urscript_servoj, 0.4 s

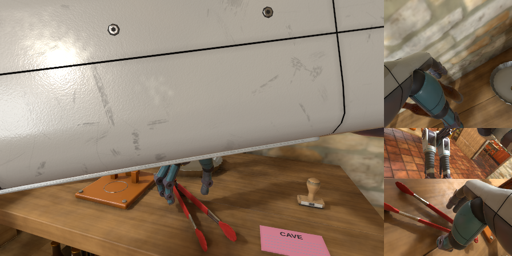R joints -25 111 52 104 134 -86 -107, 583 -384 39, 0 0 -100, -67 74 0, 75, tips 21 10 153, 30 106 155, 6 106 155. L joints 120 11 -48 93 43 -115 54, 800 -66 317, 0 0 -100, -100 0 0, 119, tips 21 14 152, 30 -130 154, 6 -130 154. Torso joints 273. Camera 97 -547 332, 93 30 -24, 31 -95 2
servoj([-0.4384, 1.9437, 0.9108, 1.8097, 2.3319, -1.5030, -1.8686]) # right
rq_move(94) # right
set_thumb([0.021, 0.010, 0.153]) # right
set_index([0.030, 0.106, 0.155]) # right
set_middle([0.006, 0.106, 0.155]) # right
servoj([2.0948, 0.1867, -0.8310, 1.6167, 0.7586, -2.0108, 0.9455]) # left
rq_move(0) # left
set_thumb([0.021, 0.014, 0.152]) # left
set_index([0.030, -0.130, 0.154]) # left
set_middle([0.006, -0.130, 0.154]) # left
set_torso([0.273])

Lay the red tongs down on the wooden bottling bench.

servoj([-0.3439, 1.9430, 0.9491, 1.8022, 2.3867, -1.6068, -1.8053]) # right
rq_move(93) # right
